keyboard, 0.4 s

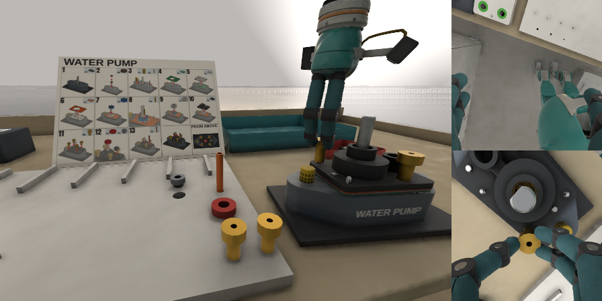R 157 75 300, 0 100 -1, -62 0 -79, 15, tips 0 -16 145, 12 17 146, -12 16 146. L -355 -210 -18, 0 100 0, 88 0 48, 126, tips 0 75 145, 12 -74 147, -12 -74 147. Base. Head -29 18. Camera 188, 0 31 95, 100 0 0

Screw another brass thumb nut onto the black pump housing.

R> d1 s2 e50 x15 thumb 0 3 -2 index 0 -2 -1 middle 0 -3 -1
